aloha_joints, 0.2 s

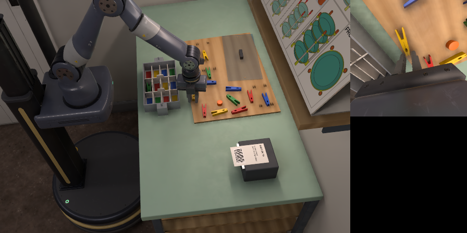R joints 11 44 88 1 48 93, 517 -84 864, 1 1 -100, 97 -24 1, 17. Torso joints 494. Base. Camera 458 -1029 1922, -1 63 -77, 99 -8 -8
[0.187, 0.763, 1.529, 0.011, 0.841, 1.619, 0.16, 0.494, 0.000, 0.000, 0.000]

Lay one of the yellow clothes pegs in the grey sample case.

[0.189, 0.764, 1.526, 0.011, 0.844, 1.618, 0.13, 0.494, 0.000, 0.000, 0.000]
